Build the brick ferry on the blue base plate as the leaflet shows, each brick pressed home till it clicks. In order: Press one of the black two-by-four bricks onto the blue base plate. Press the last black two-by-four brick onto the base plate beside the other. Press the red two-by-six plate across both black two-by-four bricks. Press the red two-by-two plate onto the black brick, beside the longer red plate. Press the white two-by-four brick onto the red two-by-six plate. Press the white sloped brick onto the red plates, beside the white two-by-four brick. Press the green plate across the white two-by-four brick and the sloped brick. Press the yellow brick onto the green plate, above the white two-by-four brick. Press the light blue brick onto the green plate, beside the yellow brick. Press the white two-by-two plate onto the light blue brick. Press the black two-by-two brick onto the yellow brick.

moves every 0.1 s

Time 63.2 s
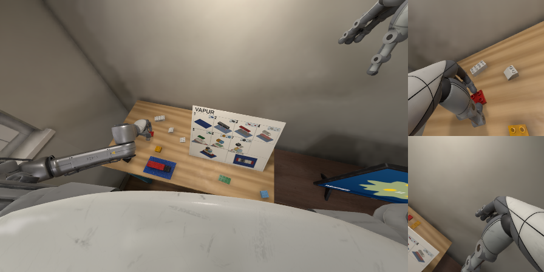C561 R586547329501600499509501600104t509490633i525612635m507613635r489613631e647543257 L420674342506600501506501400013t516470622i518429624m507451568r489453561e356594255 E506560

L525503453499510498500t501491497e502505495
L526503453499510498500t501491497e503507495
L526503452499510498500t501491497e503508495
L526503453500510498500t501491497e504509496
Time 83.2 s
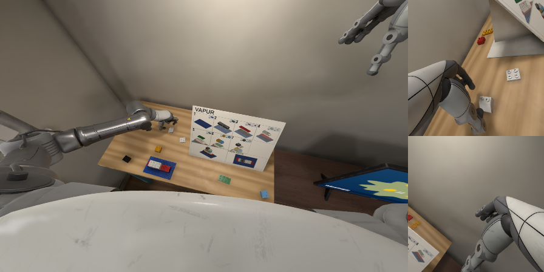C561 R586547329501600499509501600104t509490633i525612635m507613635r489613631e647543256 L443678359500600500414500449028t515480622i517419623m507453580r489457571e368595279 E506560

L500500498499519500500
L500500498499519500500
L499500498499519500500
L500499498499519500500
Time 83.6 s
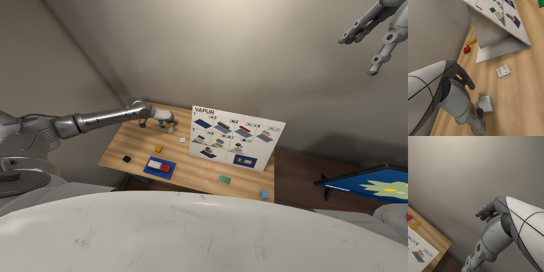C561 R586547329501600499509501600104t509490633i525612635m507613635r489613631e647543256 L443678359500600500403500475028t515480622i517419623m507453580r489457571e369588288 E506560

L501499498500519500500
L500499499500519500500
L500500499500519500500
L500500499500519501500
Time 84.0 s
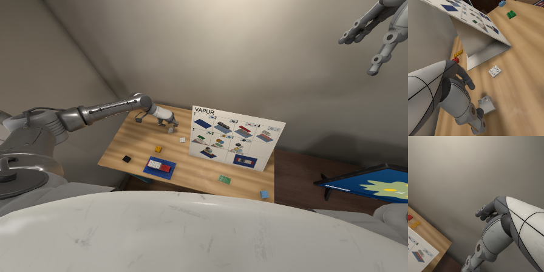C561 R586547329501600499509501600104t509490633i525612635m507613635r489613631e647543256 L443677359501600500400501504028t515480622i517419623m507453580r489457571e373587293 E506560

L500501498499519501500
L499500499499519501500
L499500499500519500500
L499499499500519500500
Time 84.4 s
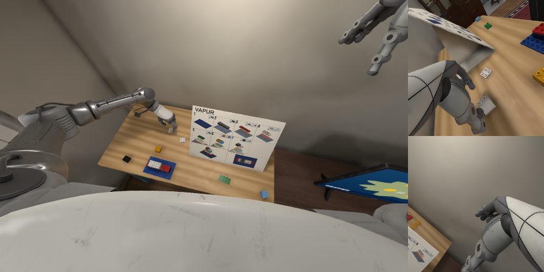C561 R586547329501600499509501600104t509490633i525612635m507613635r489613631e647543256 L443677359501600500406501533028t515480622i517419623m507453580r489457571e379588298 E506560

L500500498500519501500
L500500498500518501500
L500500499500518501500
L499500499500519501500
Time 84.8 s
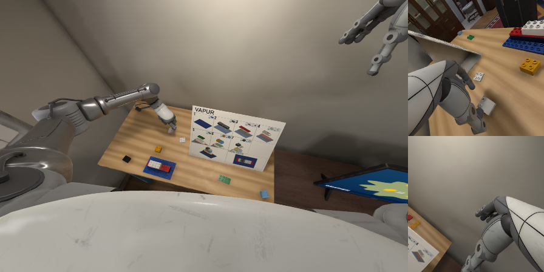C561 R586547329501600499509501600104t509490633i525612635m507613635r489613631e647543256 L443677359500600499419501558028t515480622i517419623m507453580r489457571e385589303 E506560

L500500499500519501500
L499500498500519501500
L500499498500519500500e542502524
L502499498500519500500
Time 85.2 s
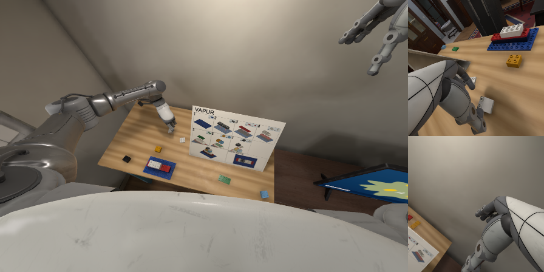C561 R586547329501600499509501600104t509490633i525612635m507613635r489613631e647543256 L442677359500600499438501579028t515480622i517419623m507453580r489457571e391588308 E506560

L505498497501520500500
L505498496501521500500
L505498496500521500500
L505499495500521500500
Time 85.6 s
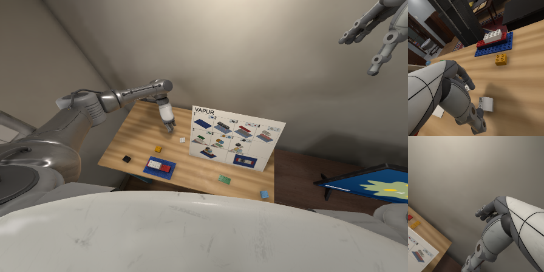C561 R586547329501600499509501600104t509490633i525612635m507613635r489613631e647543256 L442677359499600499464500593028t515480622i517419623m507453580r489457571e398587312 E506560

L507499495500520499500
L507499496500518499500
L507500495501514499500
L507501494501509499500
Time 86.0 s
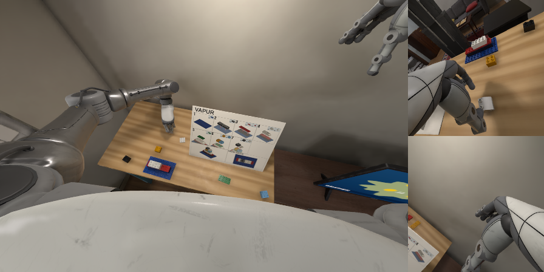C561 R586547329501600499509501600104t509490633i525612635m507613635r489613631e647543256 L443677359499600499487501599028t515480622i517419623m507453580r489457571e402588314 E506560

L506500495
L506499495500503499500
hold
hold
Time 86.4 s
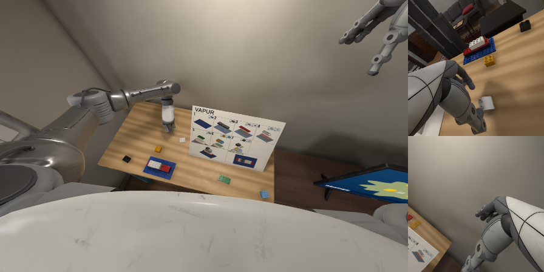C561 R586547329501600499509501600104t509490633i525612635m507613635r489613631e647543256 L443678359499600499489501599028t515480622i517419623m507453580r489457571e403588314 E506560

hold
hold
L506498496
L507498496
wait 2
L506498495
hold
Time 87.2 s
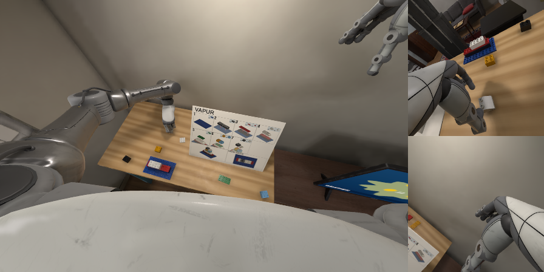C561 R586547329501600499509501600104t509490633i525612635m507613635r489613631e647543256 L443678359499600499489501599028t515480622i517419623m507453580r489457571e403588315 E506560

L506501494
L505505494
L505510493501503498500
L506514493
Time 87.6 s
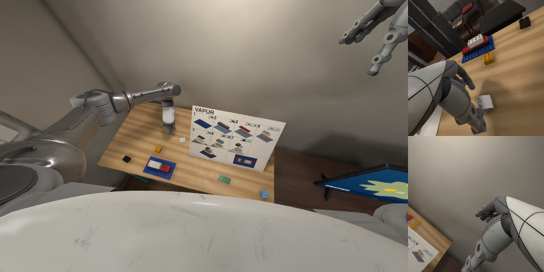C561 R586547329501600499509501600104t509490633i525612635m507613635r489613631e647543256 L444681358499600500490500599028t515480622i517419623m507453580r489457571e404589314 E506560

L506515494e539510508
L507513494501503498500
L509509494t500497500i500503500
L509506493t501496500i500504500
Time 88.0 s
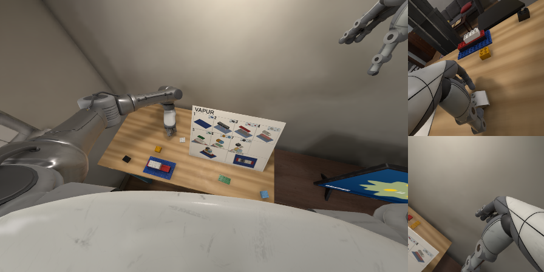C561 R586547329501600499509501600104t509490633i525612635m507613635r489613631e647543256 L444687358500600500490500600026t515479622i517420623m507453580r489457571e407592314 E506560

Lt501496500i500504500
L509499493t501496500i501504501
Lt501496500i501504500
L511497493t501496500i501504500
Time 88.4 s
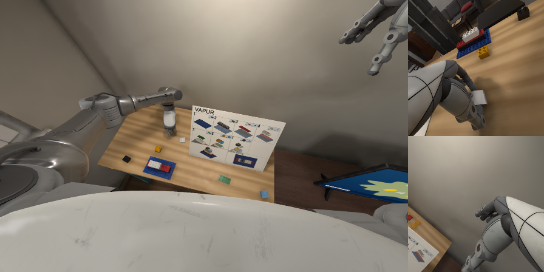C561 R586547329501600499509501600104t509490633i525612635m507613635r489613631e647543256 L443688358499600500490500599019t516474622i518425623m507453580r489457571e408592314 E506560

Lt501496500i500505500
Lt501496500i500504500
Lt500496499i500504499
Lt501485495i502515493m500500497r500499497
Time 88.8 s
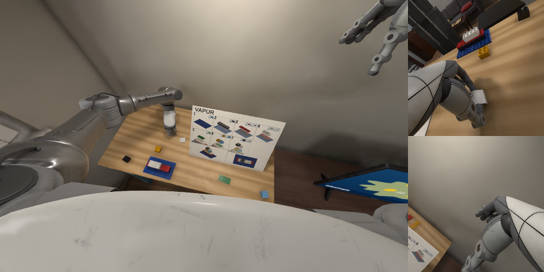C561 R586547329501600499509501600104t509490633i525612635m507613635r489613631e647543256 L443688358499600500489500599016t516472622i518427624m507453580r489457571e408592314 E506560

Lt502475490i505524487r500500497
Lt503472489i506526485m500500496r500500497
L510497493t503471490i505527486m500500497r500500497
Lt502472490m500500497r500500497
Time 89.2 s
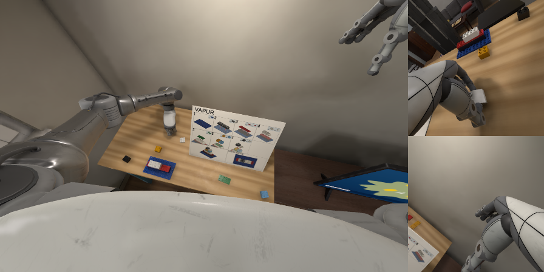C561 R586547329501600499509501600104t509490633i525612635m507613635r489613631e647543256 L443688358499600500489500599013t516470621i518428623m507453575r489456567e408592314 E506560

Lt502472490m500500497r500500497
Lt503472489m500500497r500499497
Lt503472489m500500497r500499497
L511495494t502473489m500500497r500499497
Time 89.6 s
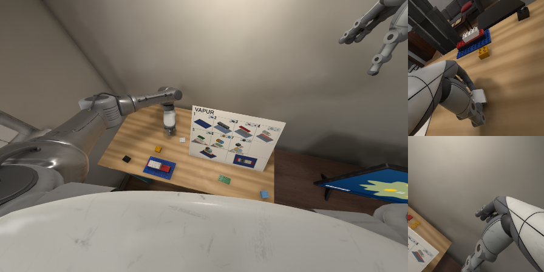C561 R586547329501600499509501600104t509490633i525612635m507613635r489613631e647543256 L443688358499600500489500599013t516469621i518428623m507452572r489456563e408592314 E506560

L510492494t502473489m500500497r500499497
L509487494t502473489m500500497
L507482493500502498500t502472489m500499498r500499498
L506478491500496499500t502473489m500499498r500499499
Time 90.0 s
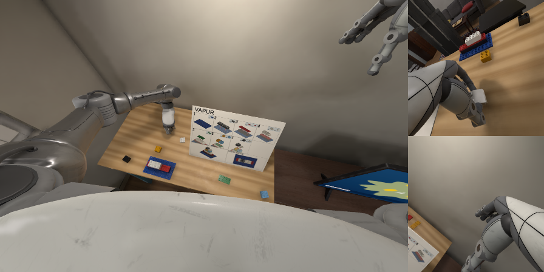C561 R586547329501600499509501600104t509490633i525612635m507613635r489613631e647543256 L442683358499600500487500599013t516469621i518428623m507452568r489454560e405590314 E506560

L505477488500490499500t502473489
L504481487500486499500t502473489
L502486487500483499500t502473489
L502490486500482498500t502473489
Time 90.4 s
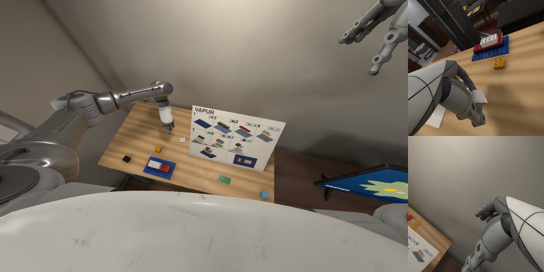C561 R586547329501600499509501600104t509490633i525612635m507613635r489613631e647543256 L442675354499600500464499593014t516469621i518428623m507451568r489454560e394587310 E506560

L501492485500482498500t502473490e498501498
L500494486500481499500t502473490
L498496487500481500500t502473490i506528485
L498496486500481500500t502473489
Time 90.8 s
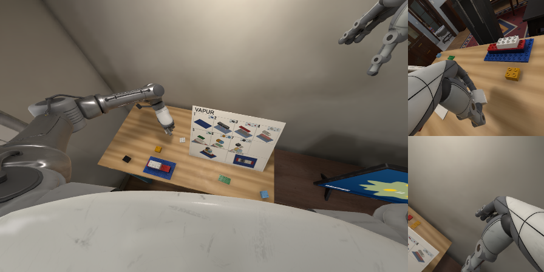C561 R586547329501600499509501600104t509490633i525612635m507613635r489613631e647543256 L443673348499600500439500579014t516470621i518428623m507451568r489454560e384586304 E506560

L498496486500481499500t502472489
L498497486500481499500t502472489
L498498485500481499500t502472489
L499498485501481500500t502472489
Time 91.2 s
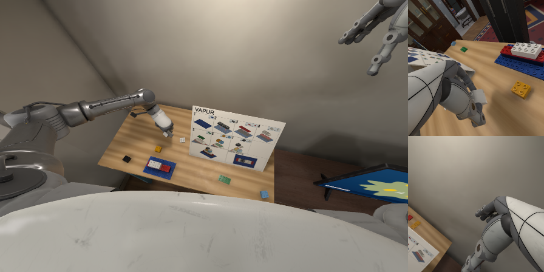C561 R586547329501600499509501600104t509490633i525612635m507613635r489613631e647543256 L443671342500600500419500558014t516470621i518428623m507451568r489454560e374585295 E506560

L498498485500481500500t502472489
L498499485500481499500t502472489e495502493
L498499485501481499500t502472489
L499499485501481500500t502472490
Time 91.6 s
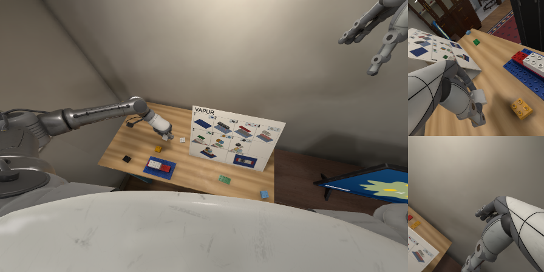C561 R586547329501600499509501600104t509490633i525612635m507613635r489613631e647543256 L443670337500600500405500533014t516470621i518428623m507451568r489454560e365582287 E506560

L499500484500481500500t502472490
L499500484500481499500t502472490
L498500485501481500500t502472489
L498501484501481500500t502472489
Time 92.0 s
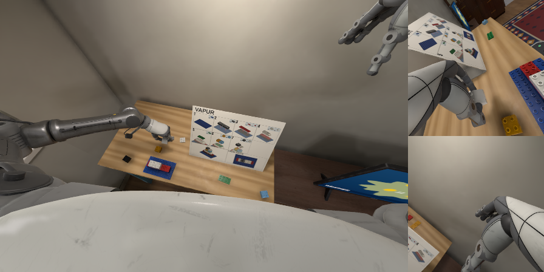C561 R586547329501600499509501600104t509490633i525612635m507613635r489613631e647543256 L442670331500600500400500504014t516469622i518428623m507451568r489454560e359581277 E506560

L499501484500481500500t502473489
L499501484500481500500t502473490
L499501484500481500500t502473490
L499501483501481500500t501473490
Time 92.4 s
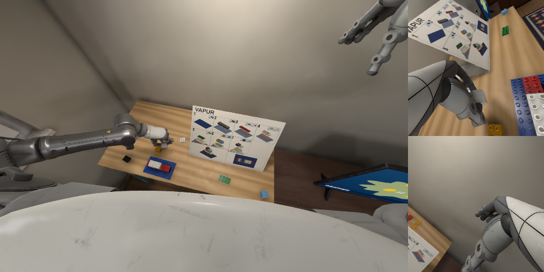C561 R586547329501600499509501600104t509490633i525612635m507613635r489613631e647543256 L442669325500600500403500476014t516470622i518428623m507451568r489454560e355583266 E506560

L500501484501481499500t501472490
L500502484501481500500t501472490
L500502484500481500500t501472490
L500502484500481500500t501473489
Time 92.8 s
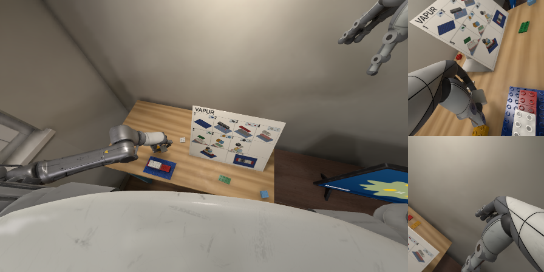C561 R586547329501600499509501600104t509490633i525612635m507613635r489613631e647543257 L442669319501600500414501449013t516469622i518428623m507451568r489454560e354593250 E506560

L500502484501481500500t501473489
L500502484501481500500t501473489
L499502483501481500500t501473490
L499502484500481501500t501473490
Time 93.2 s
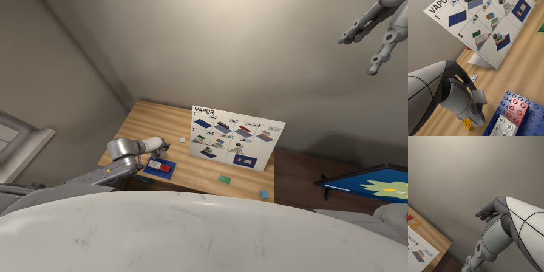C561 R586547329501600499509501600104t509490633i525612635m507613635r489613631e647543257 L442669312501600501433501426014t516470622i518428623m507451568r489454560e359604232 E506560

L500502484500481501500t501473490
L500502484500482501500t501473490
L500503484501482500500t501473490
L501503484501481500500t501473490
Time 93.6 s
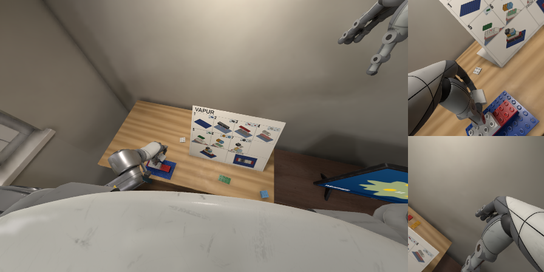C561 R586547329501600499509501600104t509490633i525612635m507613635r489613631e647543257 L441669306501600501456501410014t516470622i518428623m507451568r489454560e369614215 E506560

L501504483500482501500t501473490
L500505481500484501500t501473490
L500506481500486500500t501473490
L500507485500492500500t501473490
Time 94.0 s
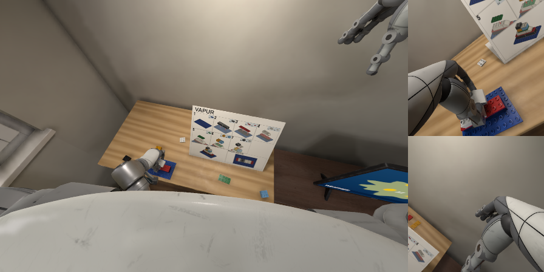C561 R586547329501600499509501600104t509490633i525612635m507613635r489613631e647543257 L441671299501600501478501402014t516470622i518428623m507451568r489454560e382620200 E506560

L500509490500497500500t501473490
Lt501473490
L499504498t501473489
Lt501473489
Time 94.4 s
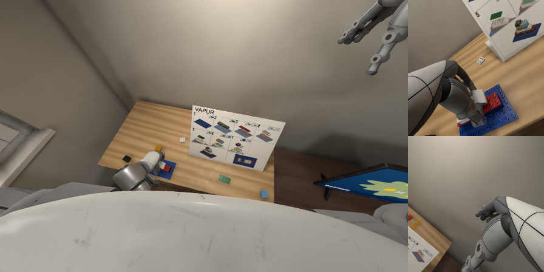C561 R586547329501600499509501600104t509490633i525612635m507613635r489613631e647543257 L441672298500600501479501402014t516470622i518428623m507451568r489454560e384620196 E506560

Lt501473490
Lt501473490
Lt501473490
L499502498t501473489
L498503498t501473489
Lt500473490
Lt500473490
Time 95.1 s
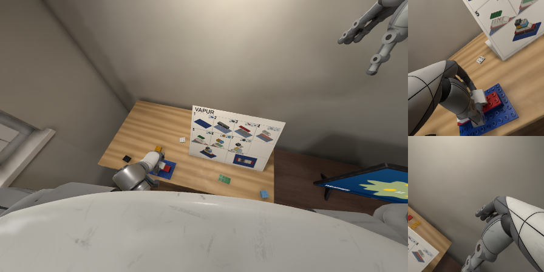C561 R586547329501600499509501600104t509490633i525612635m507613635r489613631e647543257 L441673298500600501479501402014t516470622i518428623m507451568r489454560e384620196 E506560

Lt500473490
Lt500473489
L501503499500498501500t500473489
L503506498501496502500t500473489
L503509498501496502500t500473490
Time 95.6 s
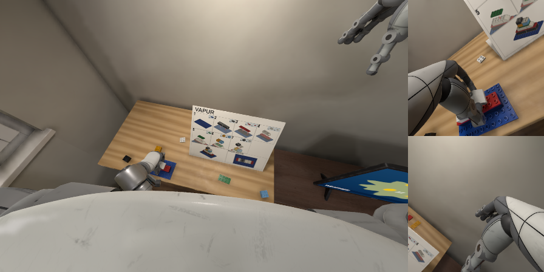C561 R586547329501600499509501600104t509490633i525612635m507613635r489613631e647543257 L442674298499600501482501402014t516470622i518428623m507451568r489454560e387622195 E506560

L502511498t500473490
L500513499500499501500t500473490
L498513499t500473489i506528484
L498512498t500473489
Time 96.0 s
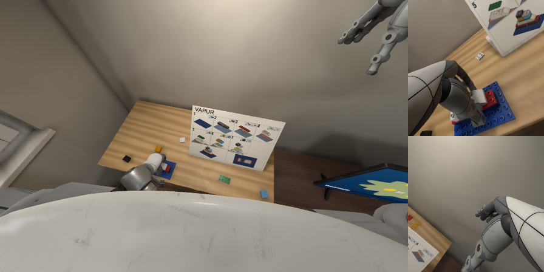C561 R586547329501600499509501600104t509490633i525612635m507613635r489613631e647543257 L442678298497600501484501401014t516470622i518428623m507451568r489454560e390624195 E506560

L499509498t500473489
L499506499t500473490
Lt500473490
Lt500473490
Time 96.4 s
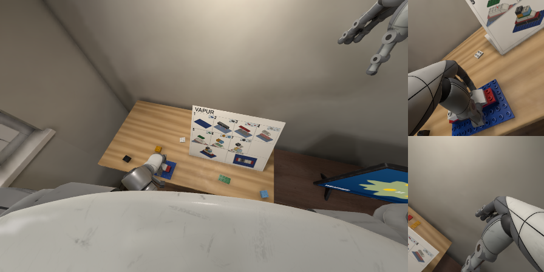C561 R586547329501600499509501600104t509490633i525612635m507613635r489613631e647543257 L442680298497600501484501401014t516470621i518428623m507451568r489454560e390624195 E506560

Lt500473490
Lt500473490
L499504498t500473490
L499507498t500473490
L499510498t500473490
L499511498t500473490
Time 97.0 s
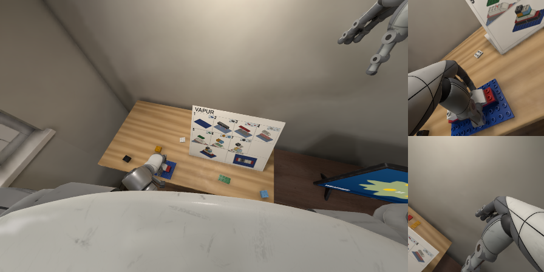C561 R586547329501600499509501600104t509490633i525612635m507613635r489613631e647543257 L442681298497600501484501401014t516470621i518428623m507451568r489454560e391624195 E506560

L499511498t500472490
L499511498t499472490i505527485
L499511498t503471490i505526487
Lt503471490
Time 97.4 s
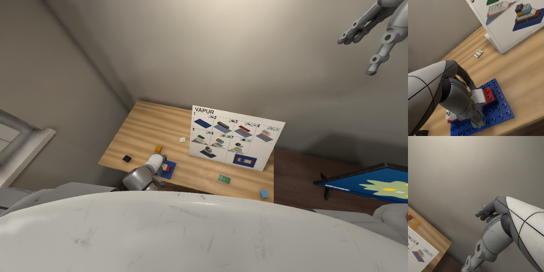C561 R586547330501600499509501600104t509490633i525612635m507613635r489613631e647543258 L442682299497600502485501401014t516470621i519429622m507451568r489454560e391624195 E506560

L499509498t501485497i501514495
L499506498t500500501i499500500
L499504498t500501500
L499502498t500501500i500499500
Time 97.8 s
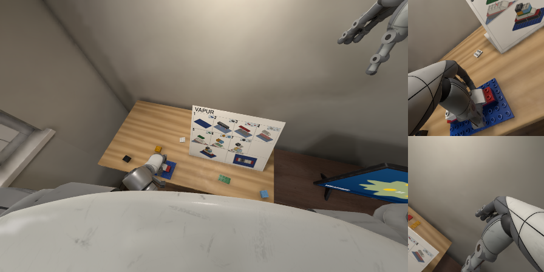C561 R586547330501600499509501600104t509490633i525612635m507613635r489613631e647543257 L442682298497600501484501401017t516472621i518428622m507451568r489454560e391624195 E506560

L499500497t500500499i500499500
L499499497t500501500
Lt499505500i499496500m500500501
Lt499508501i499492501m500501506r500502505
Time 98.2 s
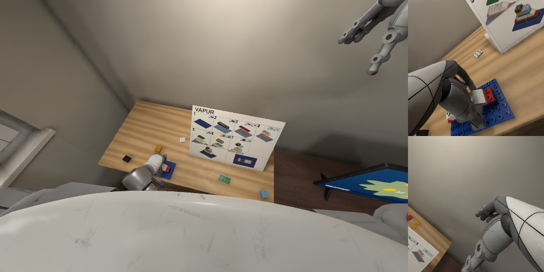C561 R586547329501600499509501600104t509490633i525612635m507613635r489613631e647543257 L442681298497600501484501401021t516475621i518425622m507452568r489454560e391624194 E506560

L500501499t499506501i498492501m500502508r500501506
Li499496501m500502508r500501506
Lm500500506r500501506
L499499499m500500505r500501505
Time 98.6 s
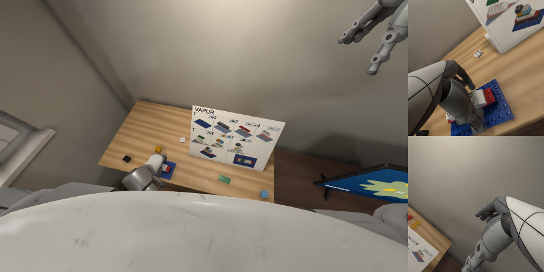C561 R586547329501600499509501600104t509490633i525612635m507613635r489613631e647543257 L442681298497600501484501401027t515480622i517419623m507453578r489456568e391624194 E506560

L499495499r500501504
L501488498
L504481497
L512481496
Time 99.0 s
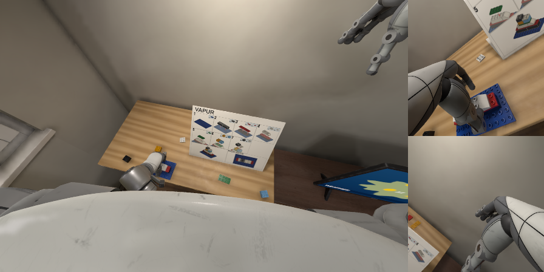C561 R586547329501600499509501600104t509490633i525612635m507613635r489613631e647543257 L443674297497600501484501401027t515480622i517419623m507453580r489457571e390624195 E506560

L525486494e515519525
L537491492e526525526
L545494491
L549497490
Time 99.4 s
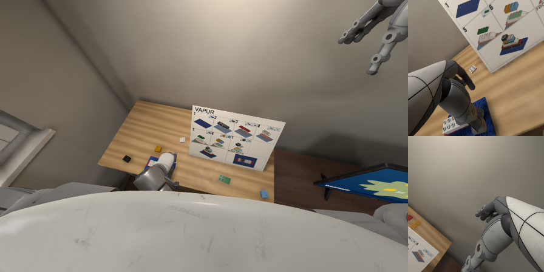C561 R586547329501600499509501600104t509490633i525612635m507613635r489613631e647543257 L460669295497600501485501401027t515480622i517419623m507453580r489457571e401630197 E506560

L550500490
L550501490500502499500
L549502489500504499500e536518526
L549503490500506499500e531516530
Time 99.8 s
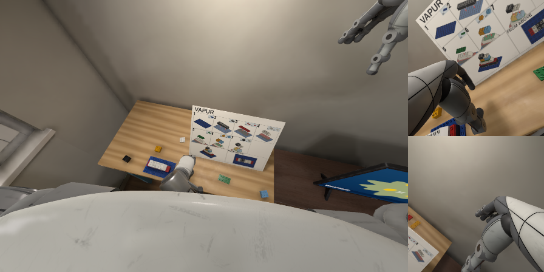C561 R586547329501600499509501600104t509490633i525612635m507613635r489613631e646543257 L483669291497600502481501402027t515480622i517419623m507453580r489457571e417636199 E506560

L549504490499507498500e521516543
L549504490499507498500e513516554
L548505491499506499500e520514548
L547507491499506499500e531510534
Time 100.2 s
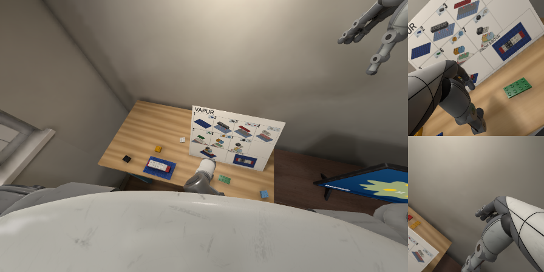C561 R586547329501600499509501600104t509490633i525612635m507613635r489613631e647543257 L505671287499600501471500404027t515480622i517419623m507453580r489457571e424641211 E506560

L547510490499507498500e534508525
L541513491499506498500e531506522
L532515493500504499500e525504520
L520516495500502499500
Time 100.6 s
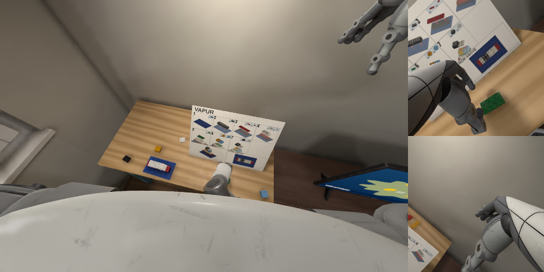C561 R586547329501600499509501600104t509490633i525612635m507613635r489613631e646543257 L521676284499600501464500407027t515480622i517419623m507453580r489457571e435643216 E506560

L509514497
L502510499
hold
hold
